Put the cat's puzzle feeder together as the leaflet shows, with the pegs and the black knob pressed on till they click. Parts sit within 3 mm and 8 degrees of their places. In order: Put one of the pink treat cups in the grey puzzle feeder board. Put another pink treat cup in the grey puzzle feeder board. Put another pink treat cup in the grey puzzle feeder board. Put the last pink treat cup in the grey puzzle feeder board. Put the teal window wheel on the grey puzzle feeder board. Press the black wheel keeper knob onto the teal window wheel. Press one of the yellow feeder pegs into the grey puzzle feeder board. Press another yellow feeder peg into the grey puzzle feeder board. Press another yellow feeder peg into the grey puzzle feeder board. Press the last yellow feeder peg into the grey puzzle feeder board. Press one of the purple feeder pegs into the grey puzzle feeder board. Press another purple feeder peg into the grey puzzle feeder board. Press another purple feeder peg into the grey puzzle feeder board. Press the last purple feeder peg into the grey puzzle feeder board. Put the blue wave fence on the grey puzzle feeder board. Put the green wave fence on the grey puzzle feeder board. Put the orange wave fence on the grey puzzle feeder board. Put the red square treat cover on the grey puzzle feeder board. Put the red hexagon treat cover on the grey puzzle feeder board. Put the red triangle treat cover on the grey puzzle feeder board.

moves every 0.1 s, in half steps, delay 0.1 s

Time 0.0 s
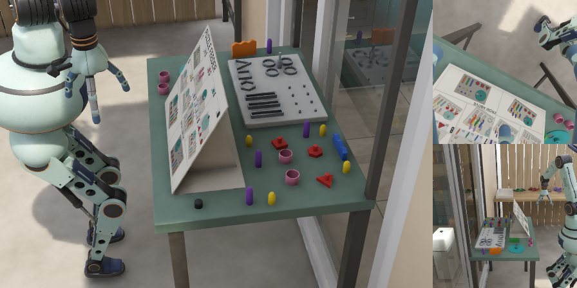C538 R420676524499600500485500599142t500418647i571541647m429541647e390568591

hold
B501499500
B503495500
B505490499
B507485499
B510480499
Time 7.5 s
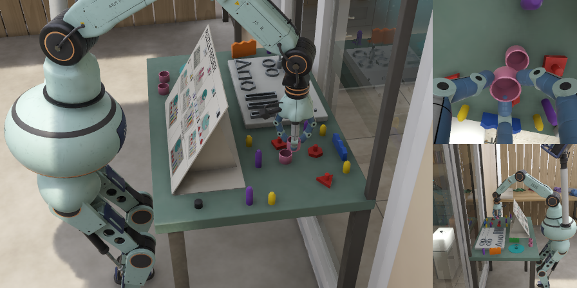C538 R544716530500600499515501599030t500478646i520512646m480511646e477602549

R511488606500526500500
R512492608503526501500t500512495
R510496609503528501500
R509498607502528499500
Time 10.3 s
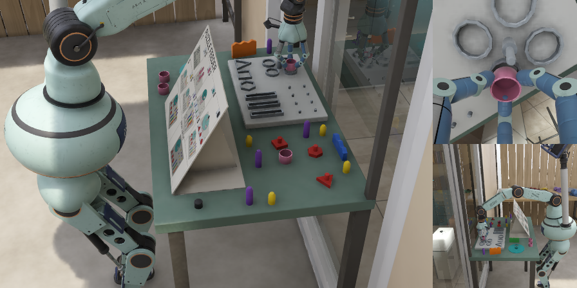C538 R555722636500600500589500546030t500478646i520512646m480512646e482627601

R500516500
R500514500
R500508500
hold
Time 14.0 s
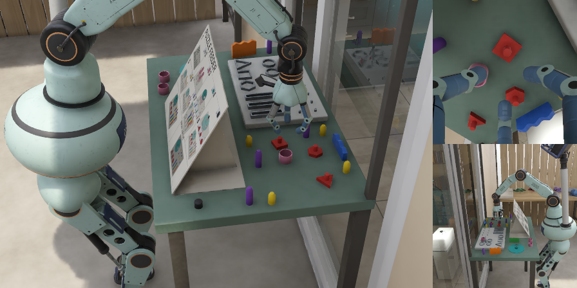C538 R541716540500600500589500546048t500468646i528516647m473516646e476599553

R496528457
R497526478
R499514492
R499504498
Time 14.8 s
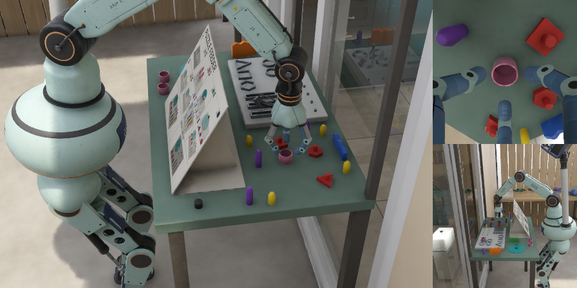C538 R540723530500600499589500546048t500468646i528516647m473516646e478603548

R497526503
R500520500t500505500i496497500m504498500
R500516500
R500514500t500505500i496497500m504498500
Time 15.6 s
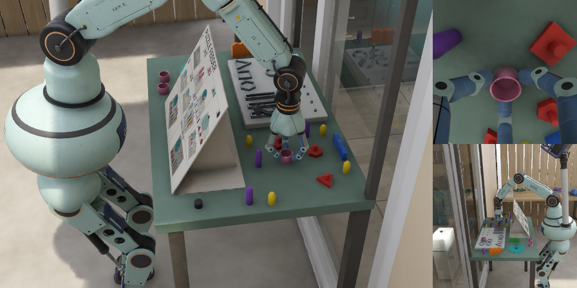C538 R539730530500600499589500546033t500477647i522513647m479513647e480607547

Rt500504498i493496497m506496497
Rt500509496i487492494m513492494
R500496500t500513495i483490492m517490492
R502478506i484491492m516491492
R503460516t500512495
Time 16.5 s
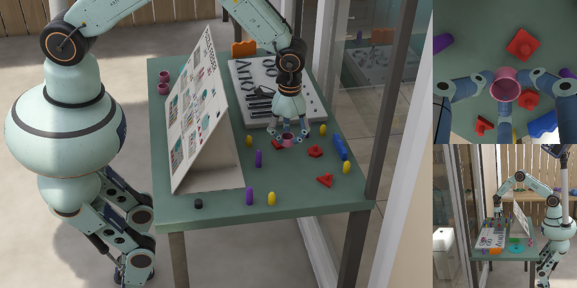C538 R541719539500600499589500546030t500478646i520511646m480512646e477600553

R498490606
R495498608
R492500606
R492502606
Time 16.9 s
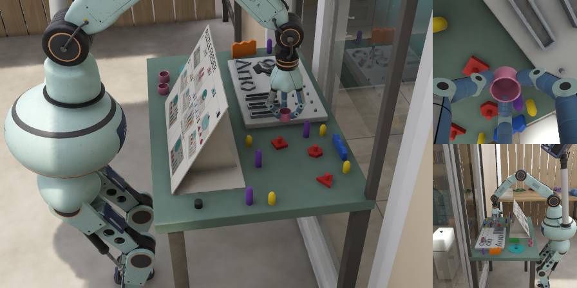C538 R541716562500600499589500546030t500478646i520511646m480512646e476597565

R494502606
R495500608
R493498608
R490500607
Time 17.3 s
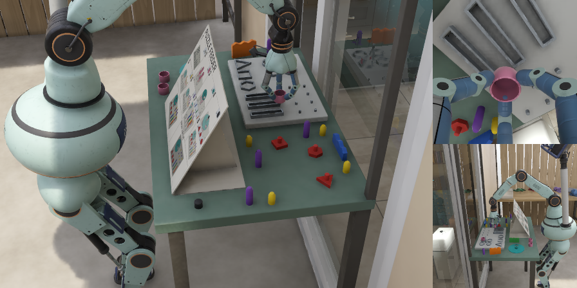C538 R540716586500600499589501546030t500478646i520511646m480512646e475598576

R490502607
R492504606
R496502605
R500502604
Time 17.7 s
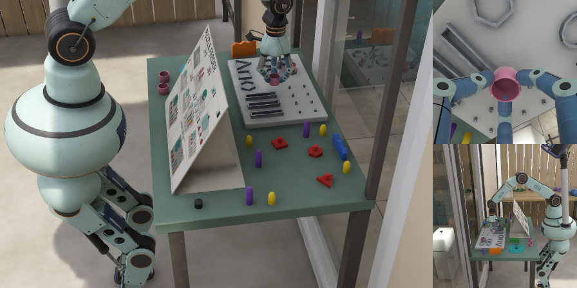C538 R538717610500600499589501546030t500478646i520511646m480512646e474601588

R503504594
R506508578
R505514553
R504518530
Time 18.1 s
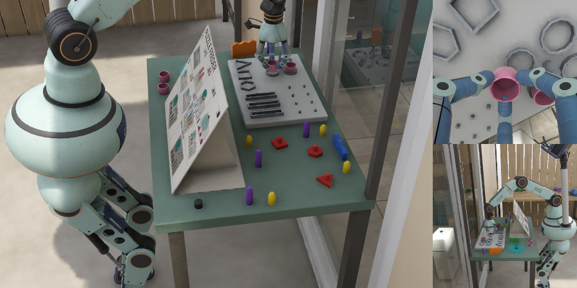C538 R539718630500600498589501546030t500478646i520511646m480512646e475608598

R503512514
R501504504
hold
hold
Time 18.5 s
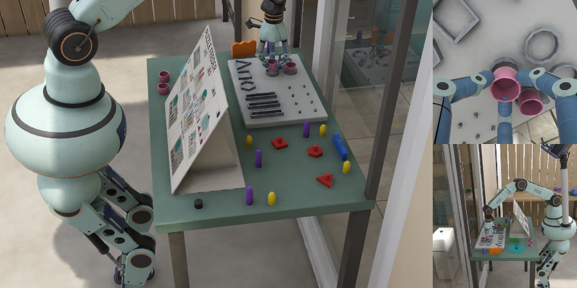C538 R540720635500600499589500546030t500478646i520511646m480512646e476611600

R500506500499500498500
R500512500
R500514500
R500514500
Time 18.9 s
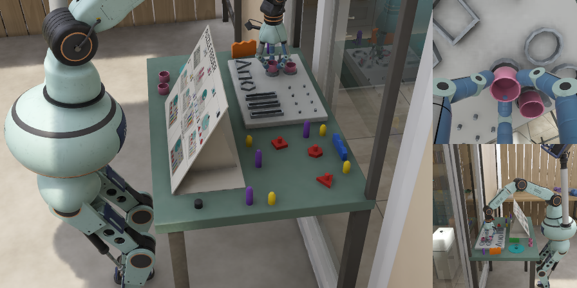C538 R540721634501600499589500546030t500478646i520511646m480512646e476611601

R500514500
R500512500
R500508500
hold
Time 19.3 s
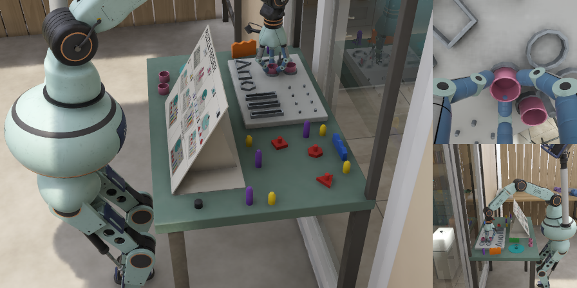C538 R540724635501600499589500546030t500478646i520511646m480512646e477613601

hold
Rt500506498i492496497m507495497
Rt500499500i500499500m501500500
Rt500498500i502501500m498501500
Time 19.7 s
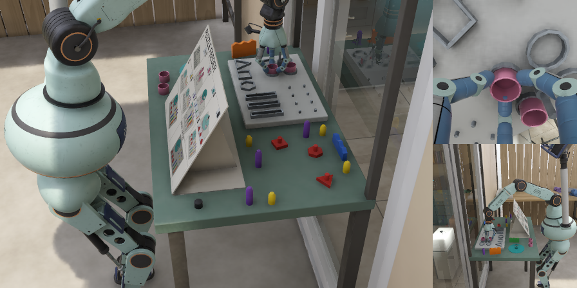C538 R540725635501600499589500546031t500478646i521512646m480512646e477613601

Rt500496500i503502500m497502500
Rt500494500i505503500m495503500
Rt500494500m495503500
Rm497501500
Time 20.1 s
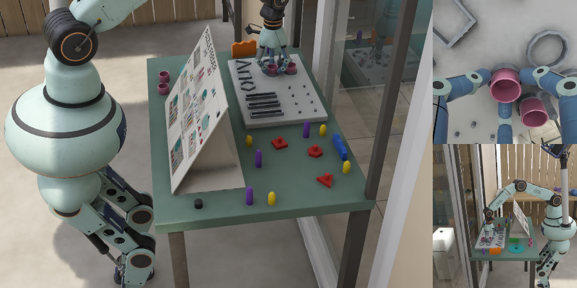C538 R540725634501600499589500546041t500472646i525514646m476514646e477613601

Ri501501500
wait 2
R497482499t500499500i501501500m499501500
R489464498500498500500
R462460494500492500500
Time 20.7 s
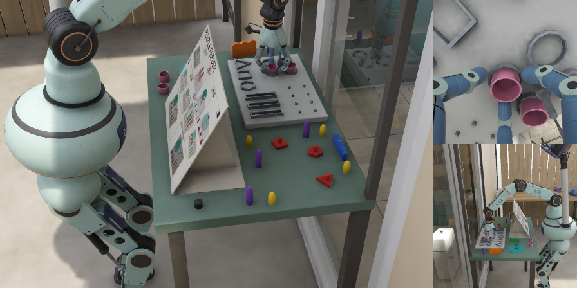C538 R539723634501600499589500546046t500469646i527515646m473515646e476612601

R432470487501486502500
R410478484499482503500
R399486482499482503500
R395492483499480503500
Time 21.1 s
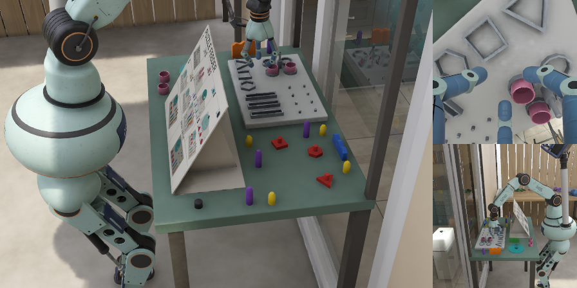C538 R526717632501600499584500554047t500469646i527516647m473516646e468599598

R395494483499480503500
R394496481497480503500
R394498481498480505500
R395500483499482504500
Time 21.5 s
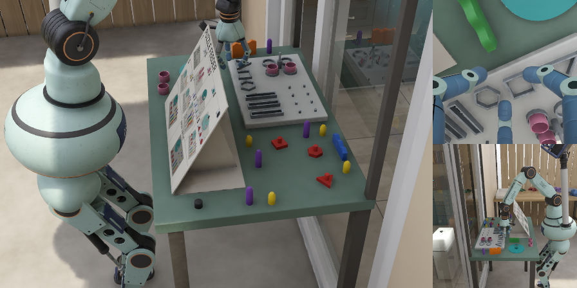C538 R502715628500600498575501566047t500469646i527516647m473516646e457587596

R395500483499482503500
R395502483499480503500
R395506483499478504500
R394512481499478504500
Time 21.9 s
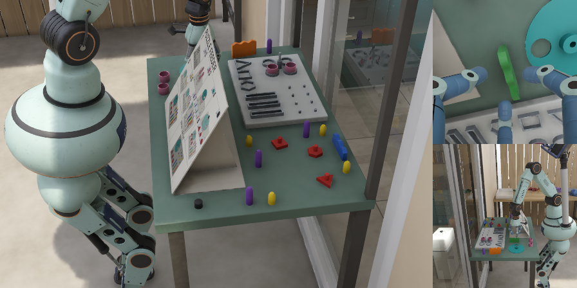C538 R479716625499600497564503577047t500469646i527516647m473516646e448579595

R400516479499480504500
R413520481499482504500
R429522484501484504500
R451526487501490502500
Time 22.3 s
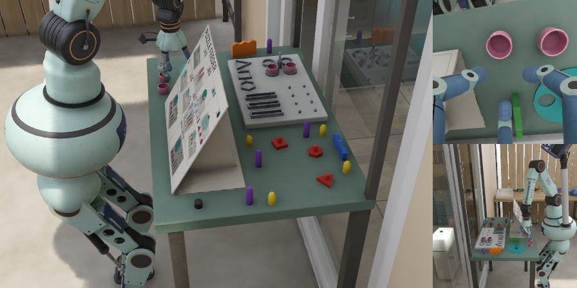C538 R457719621498600497551504586047t500469646i527516647m473516646e441576596

R474526492501494502500
R489516498
R497506499
hold
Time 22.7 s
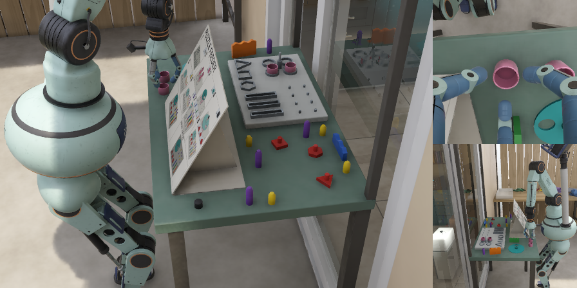C538 R450724619497600497546504589047t500469646i527516647m473516646e442578599

R500500500
R501502502
R503512501
R503522501
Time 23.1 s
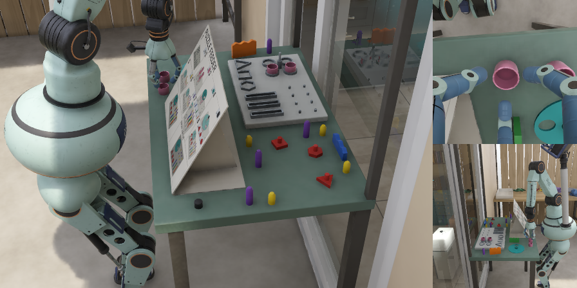C538 R450724619497600497546504589047t500469646i527516647m473516646e442578600

R501524502
R498520501t500504500i496497500m504498500
R498516501
R500512500t500504500i496497500m504498500
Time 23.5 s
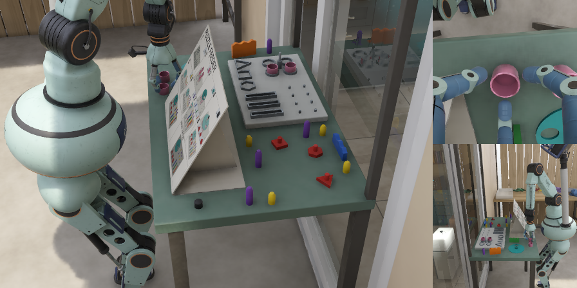C538 R450729619497600497546504589046t500469646i527516647m473516646e445582603

R500508500t500504500i496498500m504498500
R500502500t500504500i496498500m504497500
Rt500504500i496498500m504497500
Rt500504500i496498500m504497500
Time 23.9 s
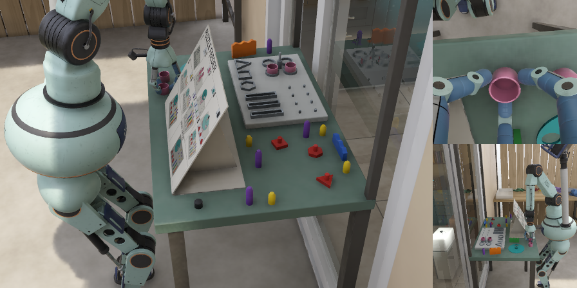C538 R450731619497600497546504589034t500475646i522512647m478513647e446583605

Rt500502499i496498498m504498498
Rt500507497i490494495m510494495
R502498499t500512495i484491492m516491492
R508480504500496500500t500513494i484491492m516491492
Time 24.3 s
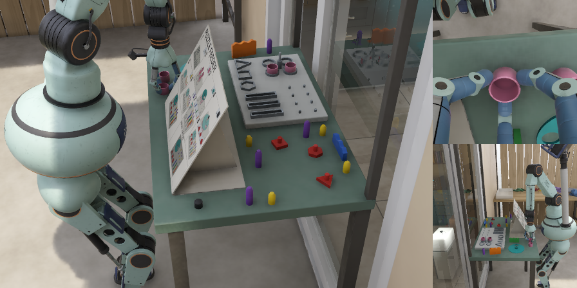C538 R450731619497600497546504589031t500476646i520511646m480512646e446583605

R518460509500492500500t500512495
R540450518500484500500
R563446529500476500500
R578450537500470500500
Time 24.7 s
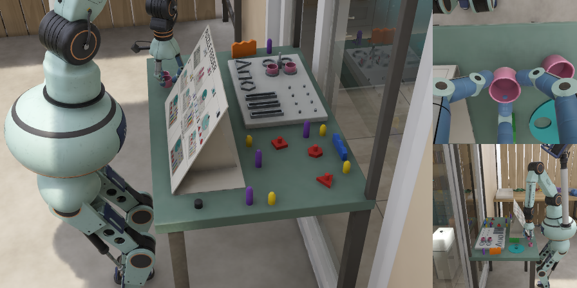C538 R455723621497600497540504592030t500477646i520511646m481512646e443579599

R586458542499468498500
R593472542499468498500
R597482543500468500500
R598488540502468499500
